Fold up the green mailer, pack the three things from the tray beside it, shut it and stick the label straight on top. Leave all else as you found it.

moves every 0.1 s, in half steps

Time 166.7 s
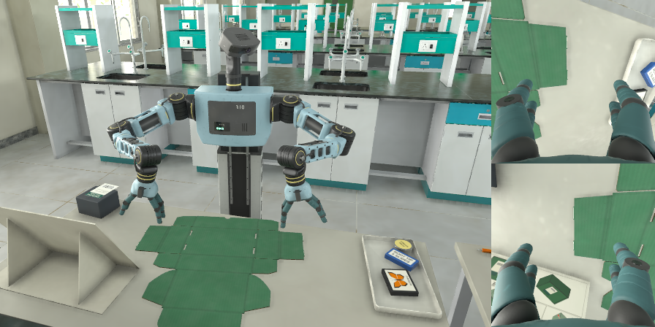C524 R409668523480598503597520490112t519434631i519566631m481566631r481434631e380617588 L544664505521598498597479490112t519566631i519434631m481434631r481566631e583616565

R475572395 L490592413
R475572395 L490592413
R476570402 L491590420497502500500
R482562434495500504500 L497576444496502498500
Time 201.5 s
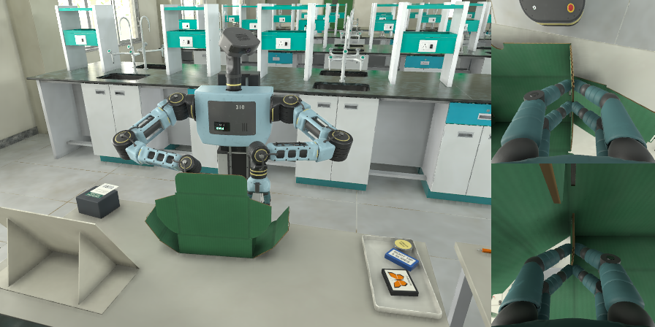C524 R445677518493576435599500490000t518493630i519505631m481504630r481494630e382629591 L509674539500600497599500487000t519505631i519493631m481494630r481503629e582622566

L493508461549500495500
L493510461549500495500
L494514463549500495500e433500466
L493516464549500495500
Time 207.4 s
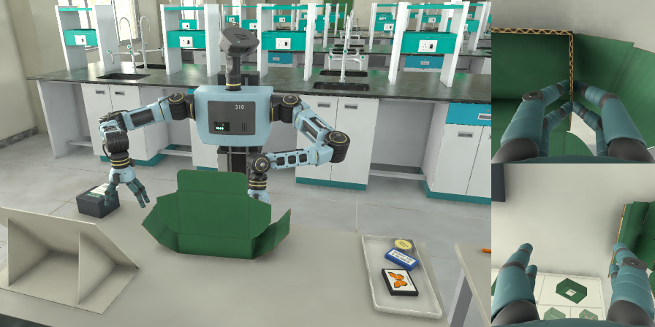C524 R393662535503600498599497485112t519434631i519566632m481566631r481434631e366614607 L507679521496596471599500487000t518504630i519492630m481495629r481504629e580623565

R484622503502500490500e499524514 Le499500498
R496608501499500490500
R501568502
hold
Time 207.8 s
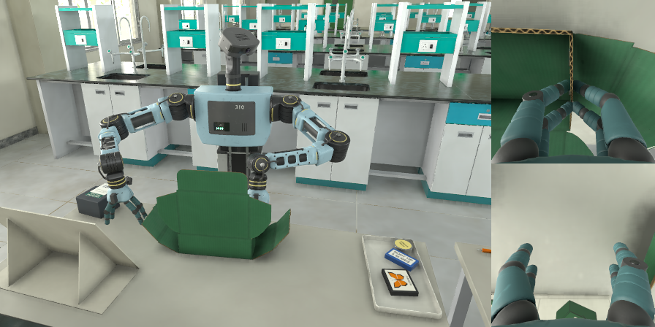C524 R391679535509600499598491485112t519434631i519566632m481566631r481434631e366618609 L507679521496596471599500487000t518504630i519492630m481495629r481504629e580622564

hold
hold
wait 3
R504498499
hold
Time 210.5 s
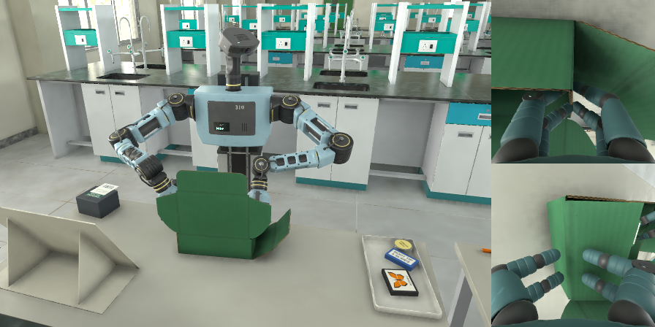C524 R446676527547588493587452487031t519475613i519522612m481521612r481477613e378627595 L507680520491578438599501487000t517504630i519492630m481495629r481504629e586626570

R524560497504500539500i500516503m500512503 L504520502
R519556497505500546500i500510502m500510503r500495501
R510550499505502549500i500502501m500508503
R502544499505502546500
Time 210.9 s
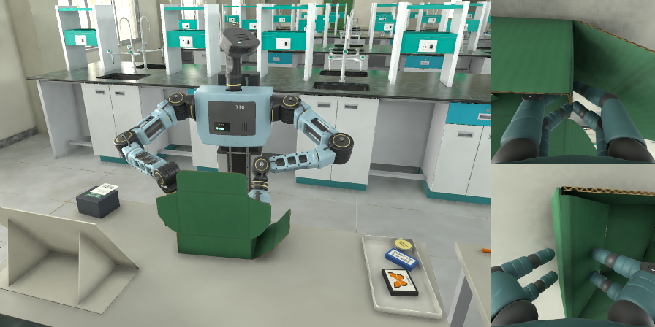C524 R449685527525597496596475485045t519470614i519531614m481531615r481470614e385628588 L507680520491577437599501487000t517504630i519492630m481495629r481504629e586627570

R497530500505500533500
R497514500503500519500
hold
hold
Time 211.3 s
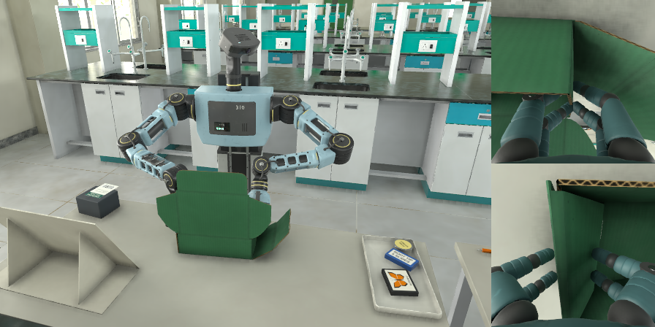C524 R448688527514599498598486485045t519470614i519531614m481532616r481470614e389628584 L507680520491577437599501487000t517504630i519492630m481495629r481504629e586627570

R500502500m500502499
Ri500500499
R502506499t500504496i500501500m500501500r500504496
R502512499i500501500m500501500
R500516497i500500501
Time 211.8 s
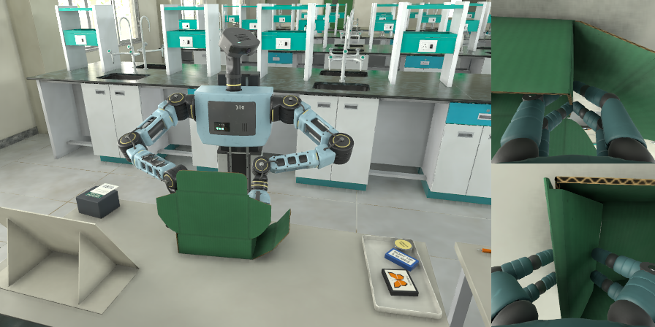C524 R448689527514599498598486485041t519473611i519530614m481532615r481473611e390628584 L507680520491577437599501487000t517504630i519492630m481495629r481504629e586627570

R496518498500500503500t500503497r500503497
R494516500501500504500t500504498r500503498
R493516501500500506500t500504499r500504499
R493514501500500506500t500505500r500504499
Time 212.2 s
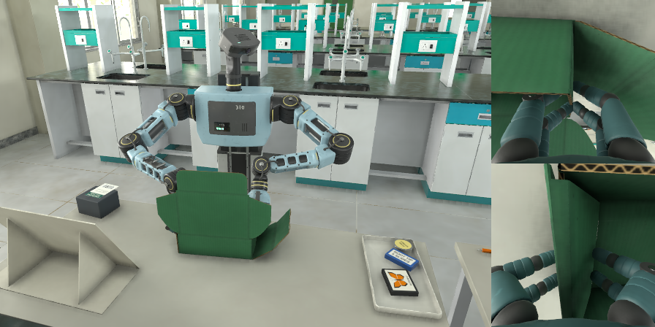C524 R447691527511599498598488485038t519477609i519531615m481532615r481477609e390629584 L507680520491577437599501487000t517504630i519492630m481495629r481504629e586627570

R492512499501500507500t500505501r500505500
R493510501t500505500r500505500
R493508501501500507500t500505500r500505500
R494508500t500505500r500505500
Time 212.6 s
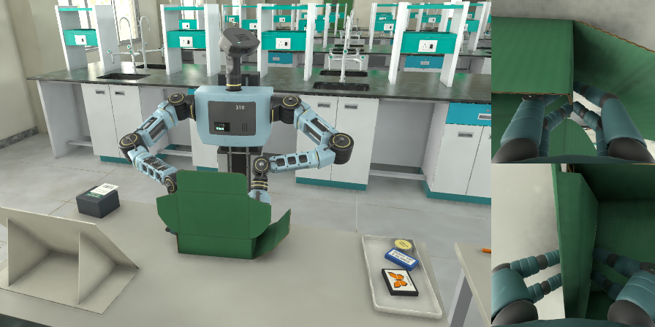C524 R446693527508600499598492485032t519483609i519531615m481532615r481482609e391629584 L507680520491577437599501487000t517504630i519492630m481495629r481504629e586627570

R494506500501500507500t500505500r500505500
R497506500501500507500t500501500r500505500
R497508500501500510500t500499500r500505500
R500508500501500510500r500505500
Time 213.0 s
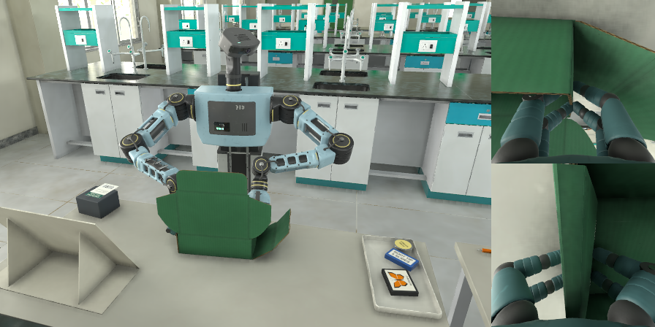C524 R445694527503600499599496485030t519485609i519531615m481532615r481487609e392629583 L507680520491577437599501487000t517504630i519492630m481495629r481504629e586627570

R500506500502500509500t500501500m500499500r500500499
R500506500501500507500t500507496i500488496m500487496r500507495
R500506500501500507500t500512491i500477489m500477489r500514487
R500508500501500507500t500513489i500472483m500471483r500519483 L501516502
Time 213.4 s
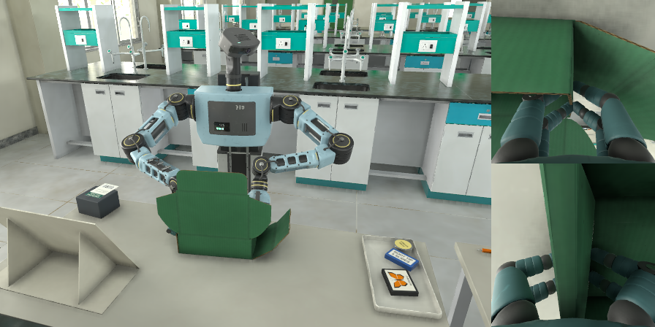C524 R445695527499600500599501484019t519489607i519524613m481525613r481490607e393629582 L507680520491577437599501487000t517504630i519492630m481495629r481504629e586627570

R500512500502498509500i500475485m500475485 L501514502
R506512500502498509500t500508494i500485491m500484491r500514488 L503512500
Rt500512495i500491491m500490490r500517489
hold
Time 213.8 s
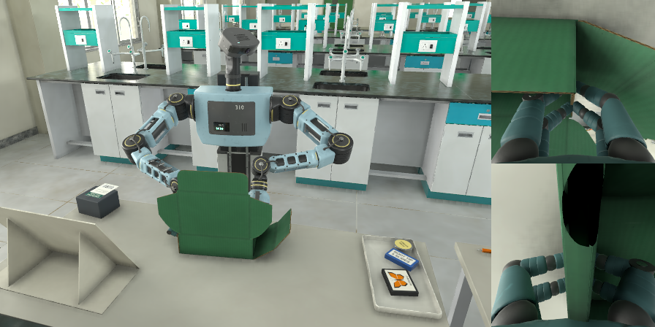C524 R444695527496600500599504485003t519495604i519515608m481515608r481496604e395629581 L507680520491578438599501487000t517504630i519492630m481495629r481504629e586627570

hold
Ri500488490m500488489r500515488
hold
Rt500506496i500490493m500489492r500511491
R513508499t500502499i500496498m500496498r500504498
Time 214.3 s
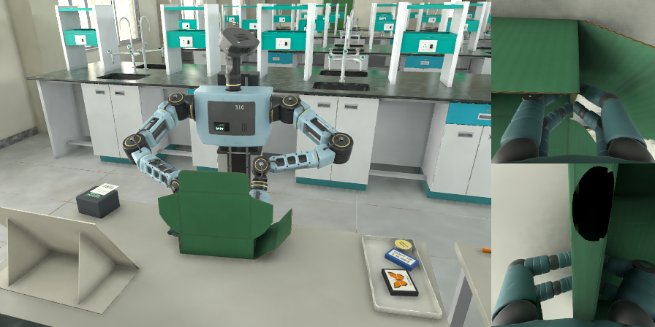C524 R444695527496600501599505485003t519498605i519517608m481517608r481498604e395629581 L507681520491578438599501487000t517504630i519492630m481495629r481504629e586626570

R516508500t500499500i500501500m500501500r500499500
R514508498t500497500i500503500m500503500r500497500
Rt500496500i500504500m500504500r500496500
R508506501m500503500
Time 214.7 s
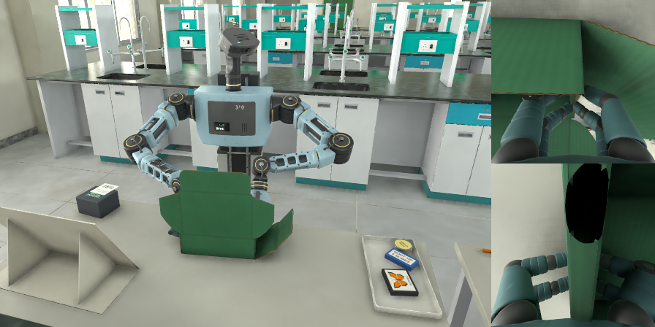C524 R445695527496600501599504485009t519494605i519519608m481520608r481494605e396629581 L507681520491578438599501487000t517504630i519492630m481495629r481504629e586627570

Ri500502500
R506510500i500498500m500497500
R504516502i500494500m500494500
R504522502i500493500m500493500
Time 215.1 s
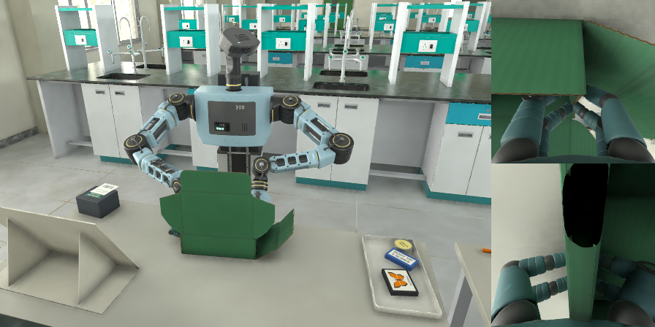C524 R446696527496600500599504485011t519493605i519519608m481519608r481493605e396629581 L507681520491578438599501487000t517504630i519492630m481495629r481504629e586627570

R504526502
R503528500i500496500
R501528502i500497499m500497499
Ri500497499m500497499
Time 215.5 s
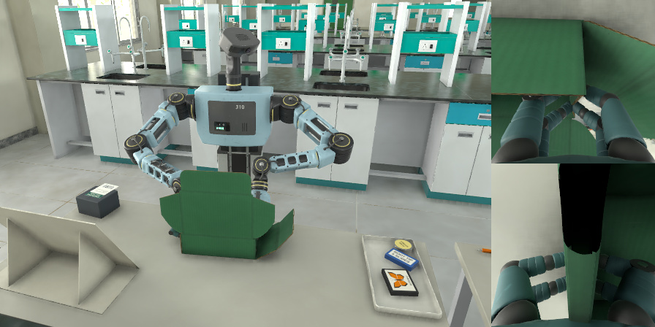C524 R446696526497600500599503485007t519492605i519515608m481516609r481493605e396630581 L507681520491578438599501487000t517504630i519492630m481495629r481504629e586627570

Ri500496499m500496499 L500510500
hold
Ri500496498m500496498
Rt500501500 Lt501480488i500535475m500528481r500472481
Lt501496499i500517493m500514495r500487495
Rm500496498 Lt501521506i500483505m500481507r500521507
Ri500496497r500501499 Lt501550504i500454504m500452505r500548505
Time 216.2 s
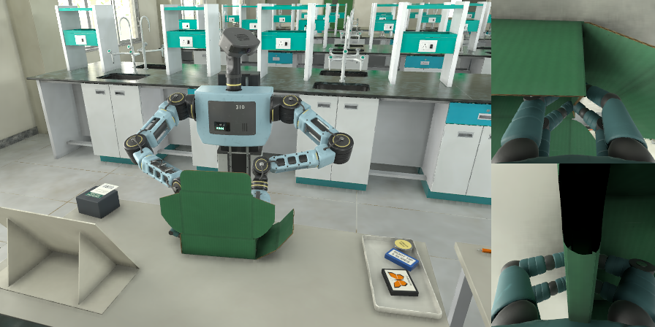C524 R446696526497600500599503485006t519493605i519515609m481515609r481493605e396630581 L507681521491578438599501487008t518514634i519490632m481492632r481509632e586627570

Lt501556500i500450503m500447504r500558502
Rt500501499i500495497m500496497
Rm500495497 Lt501521495i500472495m500471495r500528495
Ri500495497 Lt501511496r500513496
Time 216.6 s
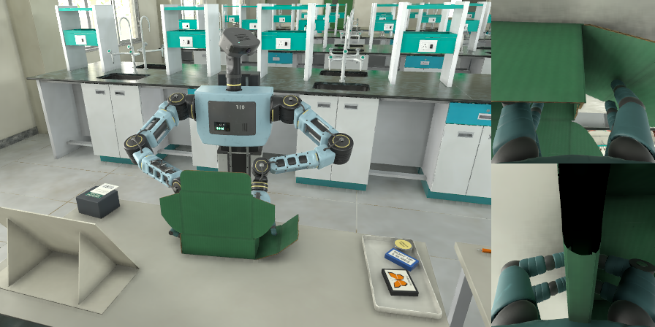C524 R446696526497600500599503485006t519493605i519515608m481515609r481493605e396630581 L507682521491578438599501487106t519564632i519441634m481441634r481562633e586627570

Rr500502499 Lt500508497
Rm500495497 Lt500506497i500495498m500496498
R500524503t500501501i500492495m500491495r500503500 L501480492510500499500
R501518502t500505498i500485490m500485489r500510495e510498494 L501440483523502496500t500498500
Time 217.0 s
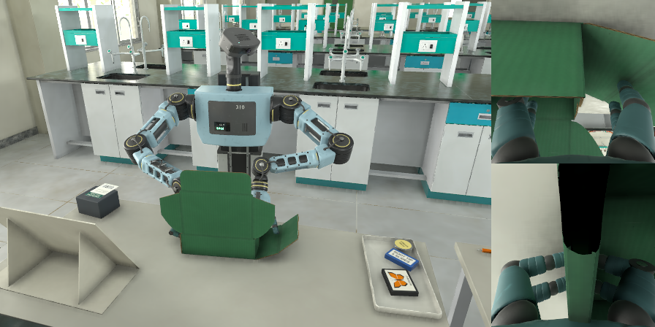C524 R446696526497600500599503485005t519493606i519514608m481514609r481493605e396630581 L507680520492580440599501487112t519571629i519434631m481434631r481566631e586627570

R503514503t500509493i500480483m500480482r500515488 L503404473537502494500t500496502
Rt500509493m500481483 L509388471542502493500
Ri500482484 L525396473543502494500
L550416478540502494500
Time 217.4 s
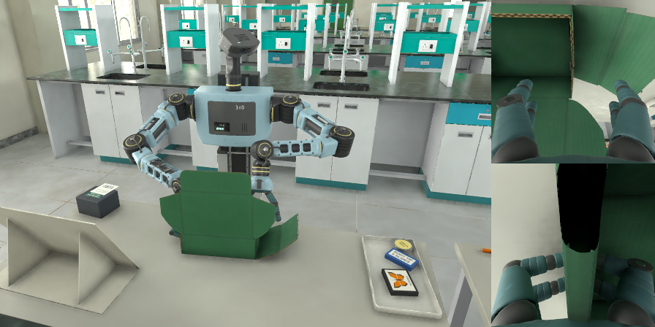C524 R446696526498600500599502485003t519494605i519513608m481513608r481494605e395629581 L510663516494592460599500486112t519567631i519434631m481434631r481566631e584618566

L578442480536502495500t500499500
L605468483531500496500
L622486484529500496500e547474536
L631496486526500496500
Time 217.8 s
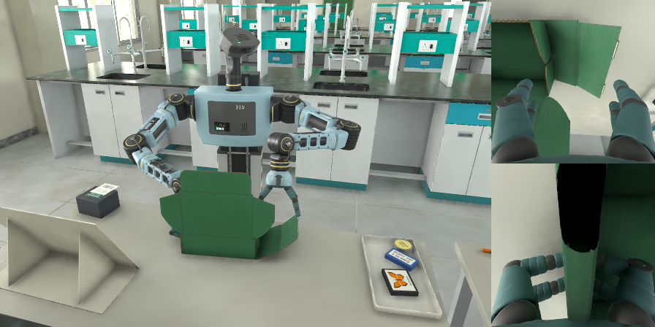C524 R446696526498600500599502485003t519494605i519513608m481513608r481494605e395629581 L527658513496598478599500486112t519566631i519434631m481434631r481566631e590613569

L634500487526500496500
L634500487526500496500
L630508488523500496500
L620516488521500497500
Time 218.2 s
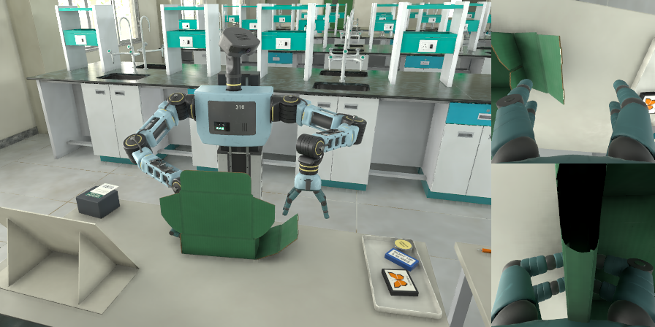C524 R446696526498600500599502485003t519494605i519513608m481513608r481494605e395629581 L550658511498600492599501485112t519566631i519434631m481434631r481566631e596610575

L598538491518500500500
L573564492514500504500
L544592496509500508500
L521614497504498510500
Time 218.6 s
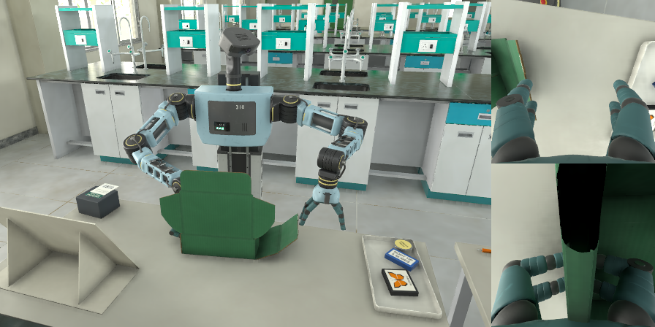C524 R446696526498600500599502485003t519494605i519513608m481513608r481494605e395629581 L561669510495600501599505485112t519566631i519434631m481434631r481566631e598612578

L508604501502498509500
L501568502
L500530500500500503500
hold
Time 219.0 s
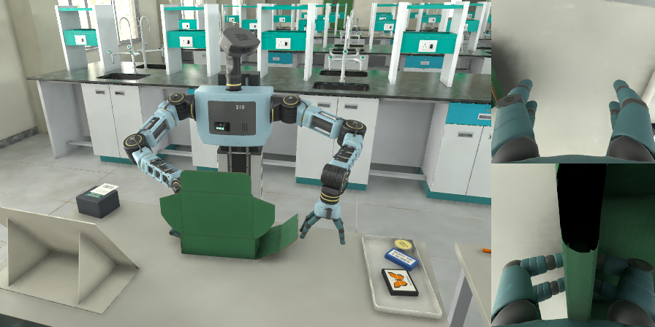C524 R446696526498600500599502485003t519494605i519513608m481513608r481494605e395629581 L562680510491600502599509486112t519566631i519434631m481434631r481566631e598616578

hold
hold
L483494504t500494500i500506500m500506500r500494500e499492496
L464486507498500501500t500488500i500512500m500512500r500488500
L444470509499500508500t500488500i500512500
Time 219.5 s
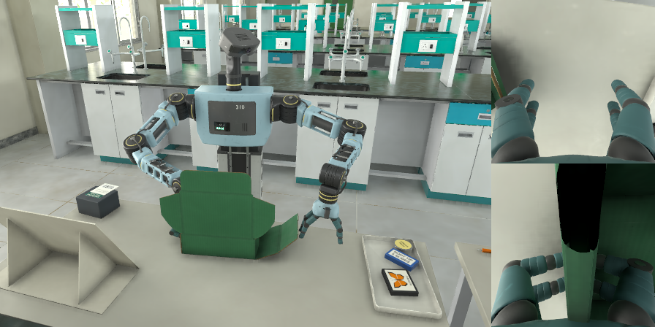C524 R446696526498600500599502485003t519494605i519513608m481513608r481494605e395629581 L561680510491600501599509486110t519563631i519436631m481437631r481564631e598615578

L436458508502500514500t500489500i500511500m500511500r500489500
L430450508504500520500t500489500i500511500m500511500r500490500
L427448511503500521500t500489495i500511498m500511498r500489499
L423452509503500521500t500489490i500511493m500511493r500489495
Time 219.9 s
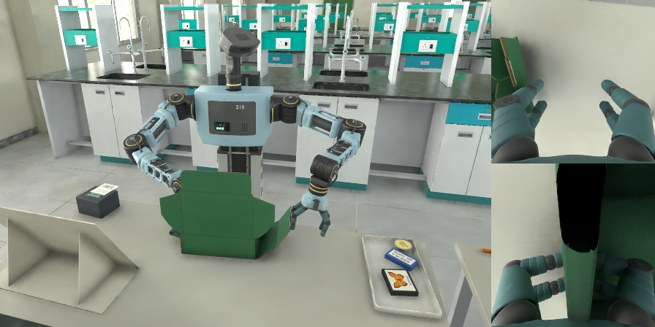C524 R446696526498600500599502485003t519494605i519513608m481513608r481494605e395629581 L548672512482598502597518486078t519546631i519452631m481452631r481549631e597614577

L420456511503500521500t500484483i500512487m500512487r500489489
L414462511504500523500t500494491i500514484m500514484r500485483
L411468511504500523500t500494493i500505492m500505492r500495491
L413480512504500523500t500497497i500505494m500505494r500495493
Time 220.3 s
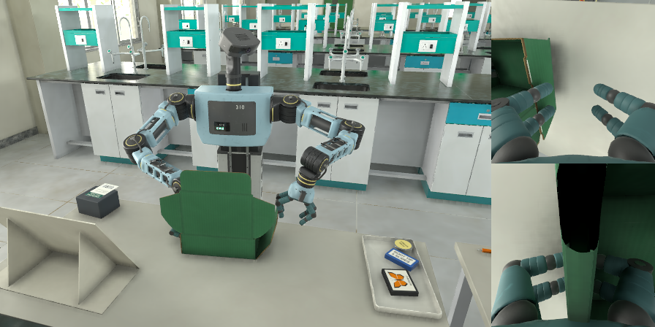C524 R446696526498600500599502485003t519494605i519513608m481513608r481494605e395629581 L534665514470595504594531487051t519534617i519467618m481467618r481534619e595615574

L414492511504500523500t500498499i500499500m500499500r500501500
L420502511503500521500t500495499i500507498m500507498r500493499e483512486
L420510511501500523500t500492497i500513496m500513496r500487496e483514486
L423526512501500523500t500491496i500514495m500514495r500486495e482520489
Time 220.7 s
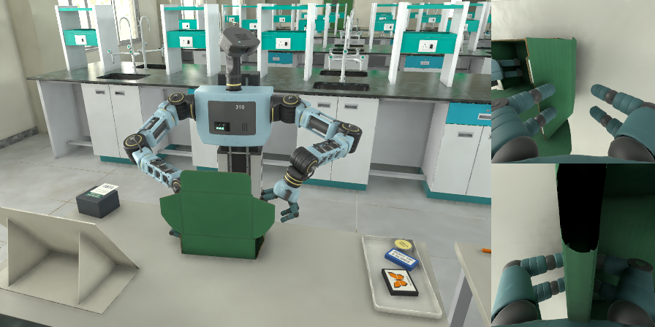C524 R446696526498600500599502485003t519494605i519513608m481513608r481494605e395629581 L519664516458591506590542487040t519528615i519472616m481472616r481530617e591617572

L425544512503500521500i500509496m500509496r500490496
L436558508502500514500t500505501i500492500m500492500r500506499
L447564506501500504500i500487501m500487501
L459566504498500489500t500507502i500485502m500485502
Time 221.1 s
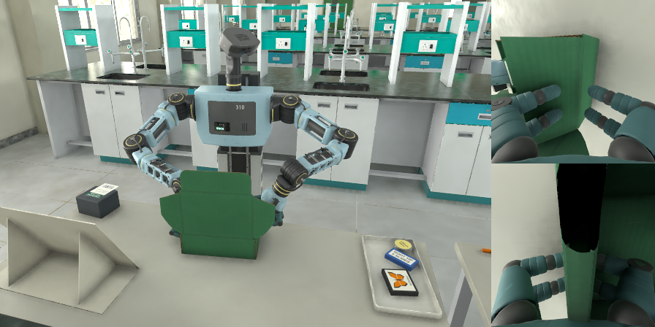C524 R446696526498600500599502485003t519494605i519513608m481513608r481494605e395629581 L508672518450586507585551488036t519527614i519475613m481475613r481526614e587622570

L470564505496500474500i500489501m500489501
L477558504494500463500i500491502m500491502
L489554502493500456500
L499548498493500453500
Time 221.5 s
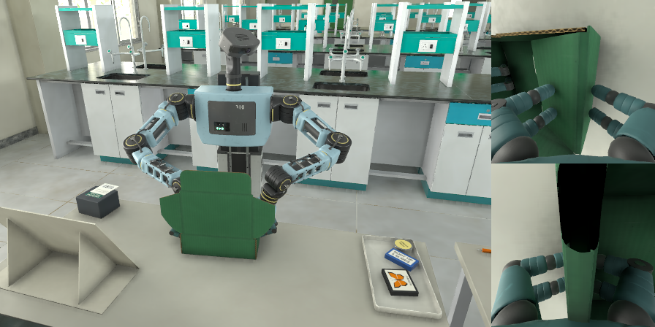C524 R446696526498600500599502485003t519494605i519513608m481513608r481494605e395629581 L504683519466594505593535487045t519530614i519469615m481469615r481530614e580624565

L509540498493500456500
L509526498495500467500
Li500495499
Lm500495499
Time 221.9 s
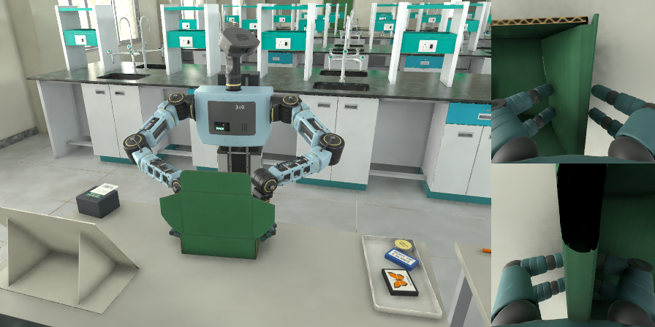C524 R446696526498600500599502485003t519494605i519513608m481513608r481494605e395629581 L505688518485599502598515486046t519530614i519468615m481468615r481530614e574624562

hold
L503502500i500495499
Li500496499m500496499
L501506502t500496497i500498500m500498500r500496497
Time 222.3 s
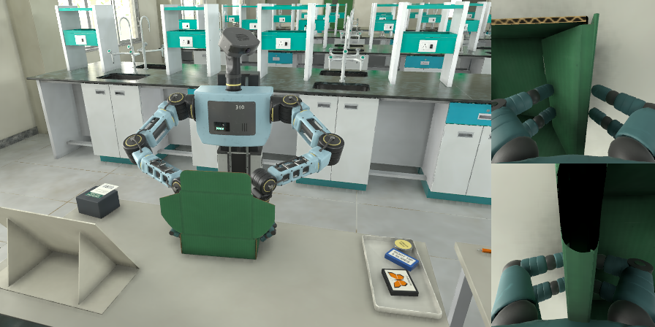C524 R446696526498600500599502485003t519494605i519513608m481513608r481494605e395629581 L505688518486599502598514486046t519530614i519469615m481468615r481530614e574624562

L498512501i500499500m500499500
L500516500t500497497i500499500m500499500
L503518500500500497500t500498497i500499500m500499500r500497497
L507516499499500496500t500498498i500500501m500500501
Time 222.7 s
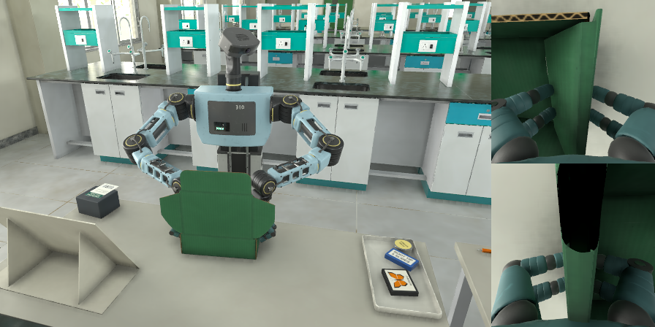C524 R446696526498600500599502485003t519494605i519513608m481513608r481494605e395629581 L505690518486599502598514486042t519526611i519469615m481469615r481526611e574624562

L509516498498500494500t500497498i500500501m500500501r500497498
L510514499499500493500t500496499i500501500m500500501r500497499
L509512498499500493500t500495500i500501500m500501500r500496500
L509510498t500495500m500500499r500495500
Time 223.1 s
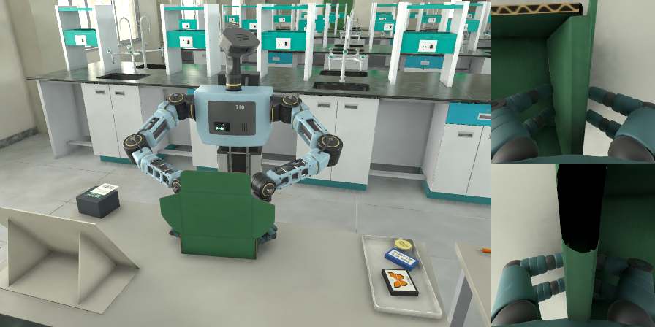C524 R446696526498600500599502485003t519494605i519513608m481513608r481494605e395629581 L506692518490600501598510486038t519522609i519468615m481468616r481523609e573625561

L507508499498500494500t500495500r500495500
L507508499499500493500t500495500r500495500
L506508500t500495500r500495500
L504508499499500493500t500495500r500495500
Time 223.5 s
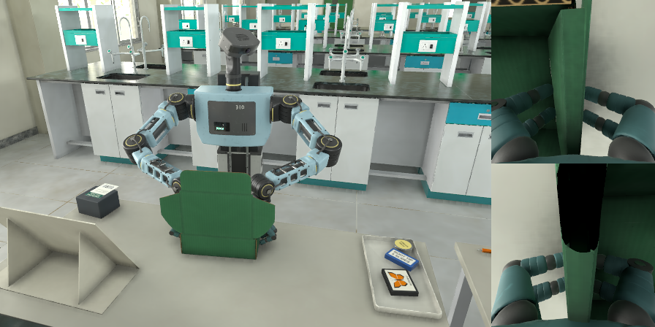C524 R446696526498600500599502485003t519494605i519513608m481513608r481494605e395629581 L507693518494600501599506486032t519516609i519468615m481469615r481518609e572625561

L503506500498500491500t500495500m500499501r500495500e488494492
L502506499499500490500t500495500r500495500
L502506499501500492500t500501500r500495500
L500506500499500493500t500501500r500497500
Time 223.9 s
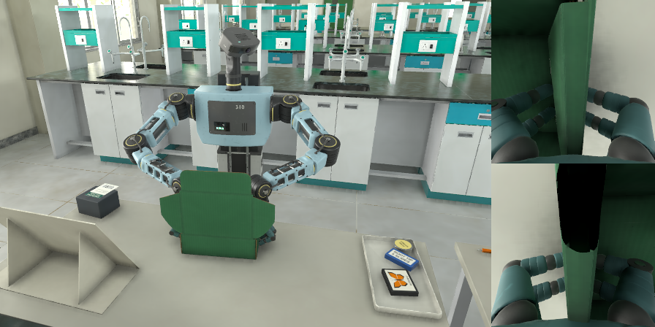C524 R446696526498600500599502485003t519494605i519513608m481513608r481494605e395629581 L508694518499600500599501486028t519512609i519468615m481468616r481513610e571624560

L500506500499500493500t500495496i500512496m500513496r500493495
L500508500499500493500t500489492i500523490m500523489r500486488
L500514500498500491500t500486488i500529483m500530482r500481481
L500514500498500491500t500487490i500526485m500526485r500482483
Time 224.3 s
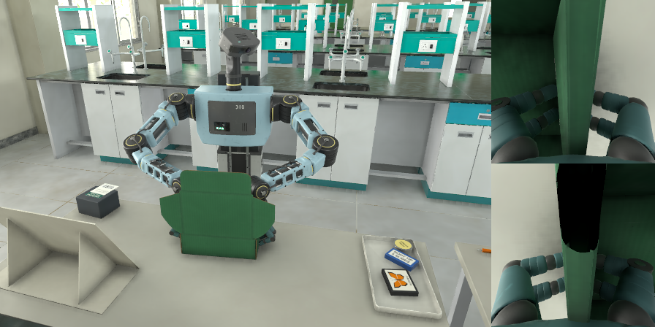C524 R446696526498600500599502485003t519494605i519513608m481513608r481494605e395629581 L509695518503600500599497486014t519509606i519479612m481479612r481508606e569624560

Lt500491493i500517491m500516491r500485487
Lt500486493i500509490m500509491r500481486
hold
Li500511488m500511488
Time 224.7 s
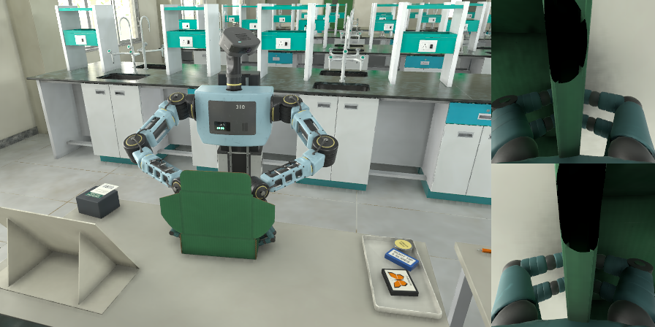C524 R446696526498600500599502485003t519494605i519513608m481513608r481494605e395629581 L510695518505600499599495486003t519504606i519485608m481485608r481504606e569624559

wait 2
Rt500506495i500486488m500485488r500511491 L489508502t500492494i500510491m500510491r500488490
Rt500502498i500495496m500495496r500504497 Lt500497498i500504497m500504497r500496497
Rt500499500i500501500m500501500r500499500 L490508504t500501500i500499500m500499500r500501500
Rt500497500i500503500m500503500r500497500 L491508502t500503500i500497500m500497500r500503500
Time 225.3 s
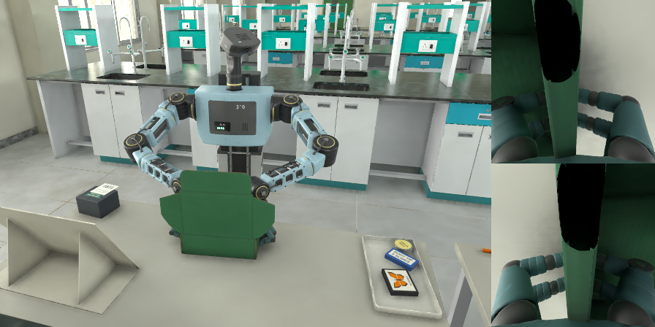C524 R446696526498600500599502485005t519493606i519514608m481514609r481493606e395629581 L510695518505600499599495486005t519504606i519483608m481483608r481505606e569624559

Rt500497500i500503500m500503500r500497500 Lt500504500i500496500m500496500r500504500
L494508502m500496500
R501518502 L496512501m500499500
R501522502 L496518501i500502500m500503500
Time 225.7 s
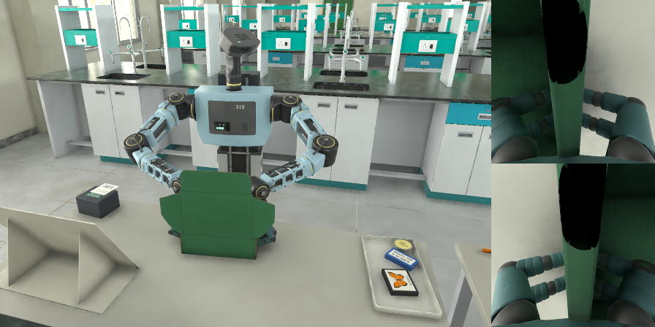C524 R446696526497600500599503485011t519490606i519517608m481517609r481491606e396629580 L509696518504600499599496486012t519508606i519480608m481480608r481508606e569624559

R503526503 L496524501i500506500m500506500
R503530503 L497528503m500506500
L497528503
L498528501
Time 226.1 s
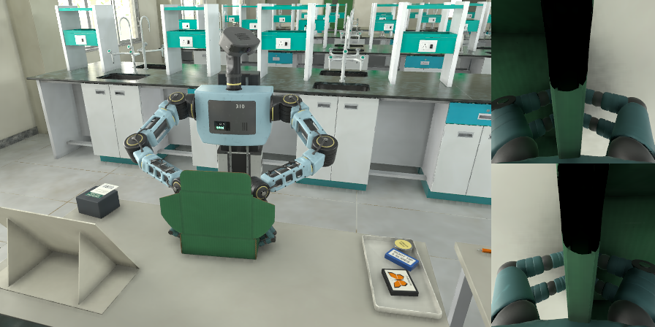C524 R446696527497600500599503485011t519490606i519517609m481517609r481491606e396629580 L509696518503600499599497486008t519509606i519485608m481485608r481509606e569625560

hold
Lr500499499
Li500502499
hold
R506524500500500497500t500502503i500496500m500495500r500502503 L496522501503500503500t500498500i500507496m500507496r500495498
R510512499498498483500 L493512501504500517500t500494496i500514490m500514490r500489492
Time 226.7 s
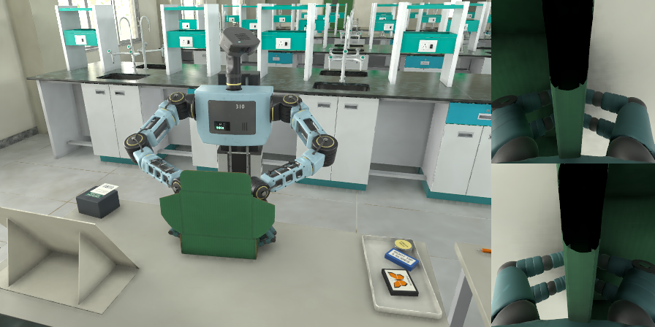C524 R447696527498600500599502485011t519490606i519517609m481517609r481491606e396629580 L509696518502600499599498486007t519509606i519486608m481486608r481509606e569625560

R510504499496498474500t500502503i500496501m500495500 L491504502505500527500t500490493i500519484m500519484r500484487
R507500499496498471500t500498501i500495500m500501500r500498501 L493500501505500530500t500490492i500517485r500484486
R507494499496500471500t500501500i500499500m500499499r500501500 L496492501504500531500i500515486m500516486
R506484500495500470500t500506496i500493494m500491494r500509494 L496484501504500531500r500485487
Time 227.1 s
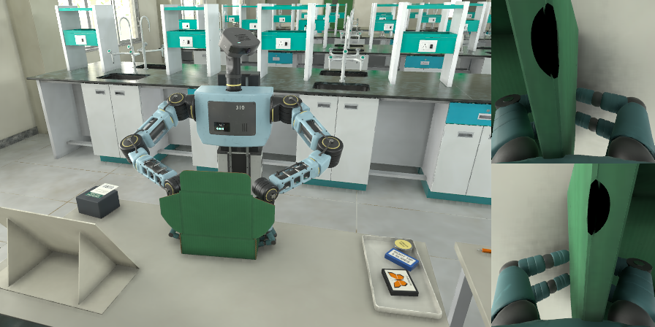C524 R448696526514599499598486486008t519489609i519513609m481514609r481489609e391630584 L508696517487599502598514486003t519508606i519489607m481489607r481508605e574626563

R495476515495500473500t500511491i500486488m500483487r500517486 L487476519502500527500r500485488
R479474540497498481500t500514488i500482483m500481483r500520481 L470472545500498518500t500491494i500516485m500516484
R473478548m500483484r500519482 L464476553501498510500
R481486536499498493500i500484485m500483485 L470486539
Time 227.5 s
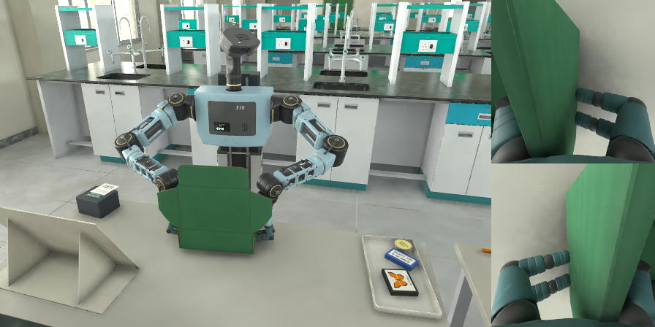C524 R446692529523597497596477486004t519491608i519511608m481511608r481491608e383630590 L505692521478597503597523487003t519508605i519489608m481489608r481508606e579626565

Rr500519483 L485494519
R501498504
hold
hold
